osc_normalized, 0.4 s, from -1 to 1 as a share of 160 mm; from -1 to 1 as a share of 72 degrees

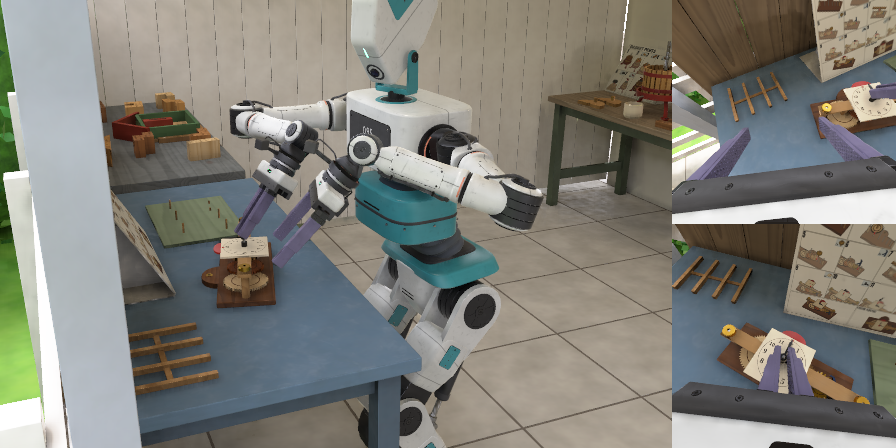R 490 20 121, 61 1 -79, 2 -100 0, 12. L 503 284 184, 61 -26 -75, -39 -92 0, 127. Base. Camera 1038 1618 784, -41 -84 -36, -89 45 -1

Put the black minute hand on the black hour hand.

[-0.001, 0.000, -0.052, 0.000, 0.000, 0.000, 0.99, 0.000, 0.000, 0.000, 0.000, 0.000, 0.000, -0.98, 0.000, 0.000, 0.000]
